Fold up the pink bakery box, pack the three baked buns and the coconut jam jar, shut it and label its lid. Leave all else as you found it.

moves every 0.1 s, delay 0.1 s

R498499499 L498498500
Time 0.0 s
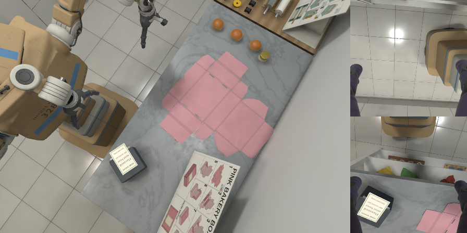C579 R417712297500600500543500590126t500426646i500574647e368647266 L475730391500600500456500410126t500575646i500426647e426655419

R498496499 L498496500e499495497
R498490500e505495503 L498489499e495484493
R498481500e507489504 L498480499e492473490
R498475500e506484507 L499473500e491468489
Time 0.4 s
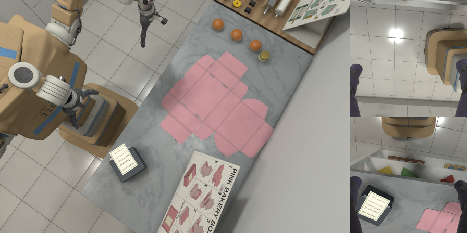C579 R417709297500600500543500590126t500426646i500574647e368646266 L474727390500600500456500410126t500575646i500426647e425652417

R498472499e502481511 L499471500e492467488
R498474499e501480509 L499473499e494471491
R498476499e501480506 L498476499e498475496
R498481500e503481501 L498480500e502480500
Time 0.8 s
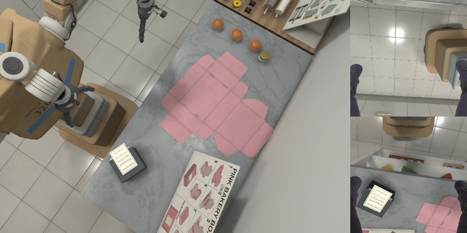C579 R417698297500600500543500590126t500426646i500574647e369638269 L474716390500600500456500410126t500575646i500426647e421638413

R499487500e505484496 L499486500e504484502
hold
hold
L498499499
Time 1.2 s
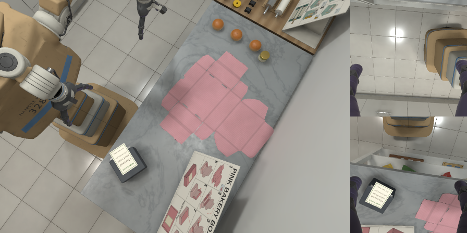C579 R417694297500600500543500590126t500426646i500574647e370631268 L475712391500600500457500410126t500575646i500426647e422631414

hold
hold
B501501500
B503507499
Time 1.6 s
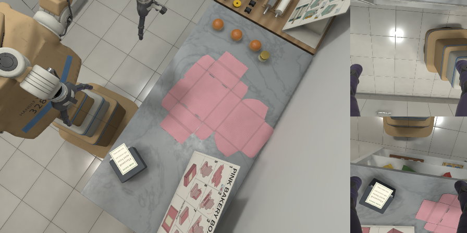C579 R417694297500600500543500590126t500426646i500574647e370631268 L474712391500600500456500410126t500575646i500426647e422632414

B507516496
B512526494
B516534493
B520542491
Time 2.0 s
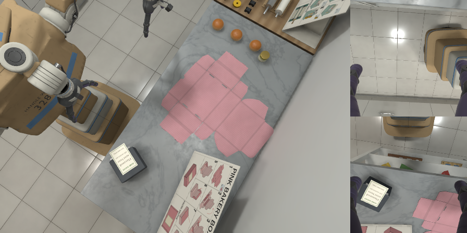C579 R423694301500600500544500590126t500426646i500574647e375631272 L482712394500600500455500410126t500575646i500426647e428632417

B523550489
B526556488
R498499500 B529561487
B530564486
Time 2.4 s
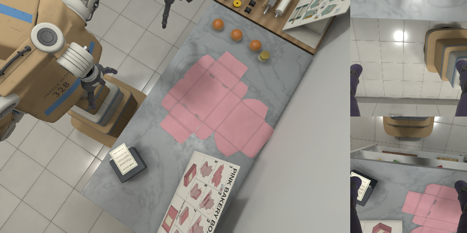C579 R441694314500600500547500588126t500426646i500574647e390631285 L502712405500600500453500412126t500575646i500426647e448632429

B531565486
B530563486
B530563487
B527559488
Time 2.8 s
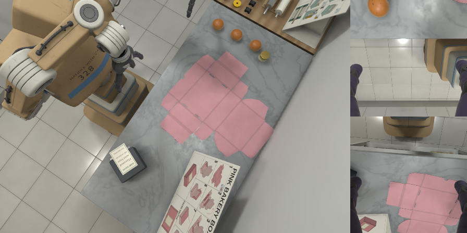C579 R464694329500600500551500586126t500426646i500574647e411631302 L529713417500600500449500414126t500575646i500426647e475632443

B526555488
B522547489
B519540491
B515532493
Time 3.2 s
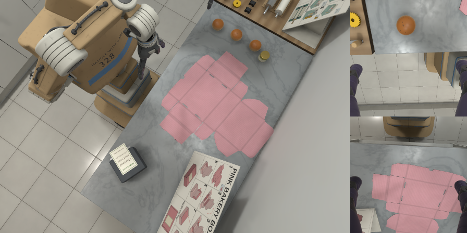C579 R482694340500600500553500584126t500426646i500574647e429631315 L550712426500600500446500416126t500575646i500426647e498631454

B510522496
B505512498
hold
hold
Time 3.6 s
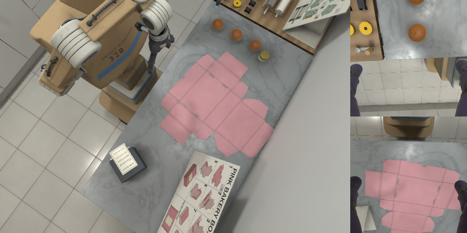C579 R489694344500600500554500584126t500426646i500574647e438631320 L558712430500600500445500416126t500575646i500426647e508631459

hold
hold
hold
hold
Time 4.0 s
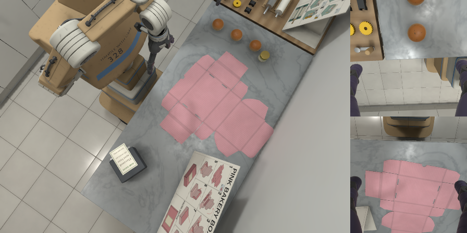C579 R489694344500600500554500584126t500426646i500574647e438631321 L558712430500600500445500416126t500575646i500426647e508632459

hold
hold
hold
hold
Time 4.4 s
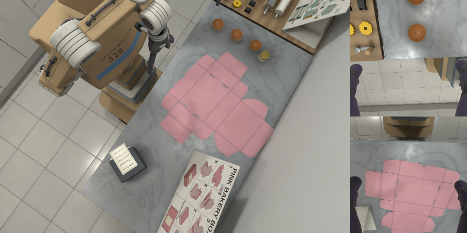C579 R489694344500600500554500584126t500426646i500574647e438631321 L557712430500600500445500416126t500575646i500426647e508632459

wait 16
L499498500
L501498502498499499500
L504497505495498498500
L507496508492497496500
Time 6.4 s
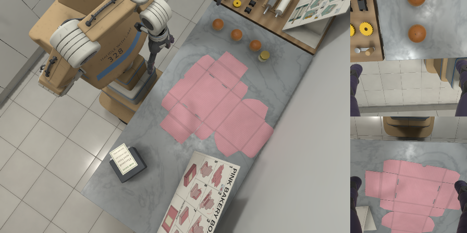C579 R489694344500600500554500584126t500426646i500574647e438631321 L558712430500600498446499416126t500575646i500426647e508632460

L511495511489496494500
L514495512486495493500
L518497513483495492500
L520500512480494491500
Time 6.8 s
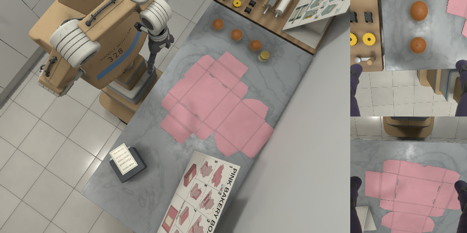C579 R489694344500600500554500584126t500426646i500574647e438631321 L564711434509598481451488414126t500575646i500426647e506637471

L522503509478494491500e495538542
L524506503476495491500e498545540
L525508494475496490500
L527510482473498490500
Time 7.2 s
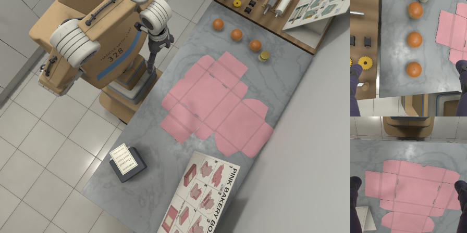C579 R489694344500600500554500584126t500426646i500574647e438631321 L575713436523584451454465418126t500575646i500426647e504652489

L526514471474498493500e517567518
L523526461477497499500e526569505
L516538450481497505500e532564491
L510543436486500509500e537558478
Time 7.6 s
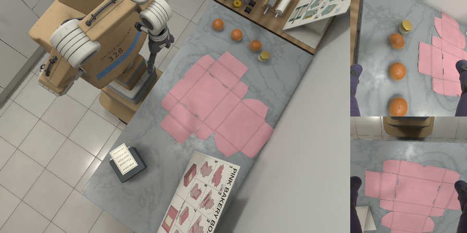C579 R489694344500600500554500584126t500426646i500574647e438631321 L585721423529561427455441433126t500575646i500426647e511678497

L503538422490503509500e541546466
L496530413495506507500e543534455
L489520410499508503500e541521449
L483512409503510500500e538509443
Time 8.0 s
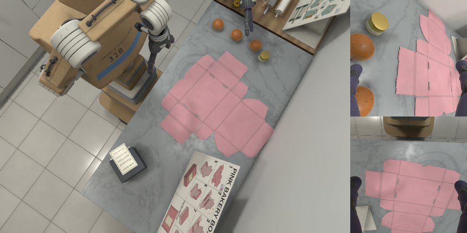C579 R489694344500600500554500584126t500426646i500574647e438631321 L586736390517555418459428444126t500575646i500426647e527698484

L481504418506510497500e532496443
L480499425508510494500e527487442
L481495437510508491500e520479447
L483492447510507489500e514477451
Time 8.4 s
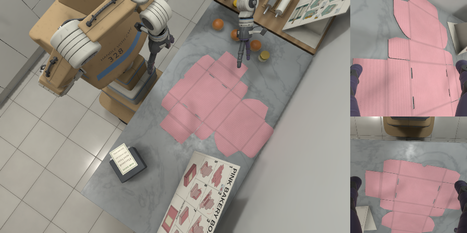C579 R489694344500600500554500584126t500426646i500574647e438631321 L579738356507561421447436445126t500575646i500426647e541698460

L486491458510506488500e509476456
L490491468508504489500e504476465
L493492476507503490500e502478472
L496492484505502492500e500484479
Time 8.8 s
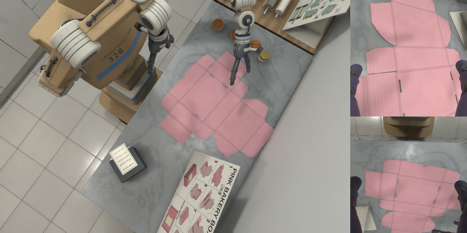C579 R489694344500600500554500584126t500426646i500574647e438631321 L574736340512569429434452442126t500575646i500426647e545688442

L497493490504502494500
L498496495502501496500
hold
hold
